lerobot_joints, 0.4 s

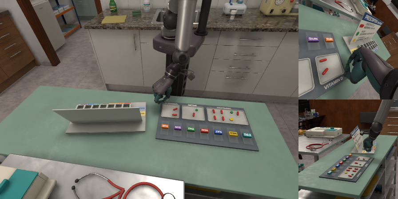R joints -38 41 -9 118 91 -25 -38, 480 144 855, 0 0 -100, 90 -43 0, 2, tips 17 34 106, 18 57 108, 6 43 69, -10 41 61, -21 40 56. Torso joints 705. Base. Camera 988 385 1414, -61 -38 -69, -50 87 -4
{"j1.pos": -37.8, "j2.pos": 40.8, "j3.pos": -9.1, "j4.pos": 117.7, "j5.pos": 90.8, "j6.pos": -24.7, "j7.pos": -38.0, "grip.pos": 2, "thumb_x.pos": 17.5, "thumb_y.pos": 33.6, "thumb_z.pos": 106.5, "index_x.pos": 18.4, "index_y.pos": 57.3, "index_z.pos": 107.9, "middle_x.pos": 6.0, "middle_y.pos": 43.3, "middle_z.pos": 69.4, "ring_x.pos": -10.2, "ring_y.pos": 40.9, "ring_z.pos": 61.4, "little_x.pos": -21.5, "little_y.pos": 39.9, "little_z.pos": 55.5, "t1.pos": 705.3, "forward.pos": 0.0, "left.pos": 0.0, "turn_left.pos": 0.0}

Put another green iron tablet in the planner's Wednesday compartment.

{"j1.pos": -17.2, "j2.pos": 40.2, "j3.pos": -8.2, "j4.pos": 119.1, "j5.pos": 49.5, "j6.pos": -17.1, "j7.pos": -20.3, "grip.pos": 0, "thumb_x.pos": 17.4, "thumb_y.pos": 35.5, "thumb_z.pos": 105.2, "index_x.pos": 18.7, "index_y.pos": 55.7, "index_z.pos": 107.6, "middle_x.pos": 5.9, "middle_y.pos": 43.3, "middle_z.pos": 69.4, "ring_x.pos": -10.3, "ring_y.pos": 41.1, "ring_z.pos": 61.1, "little_x.pos": -20.6, "little_y.pos": 40.1, "little_z.pos": 56.2, "t1.pos": 705.3, "forward.pos": -0.1, "left.pos": 0.1, "turn_left.pos": 0.0}
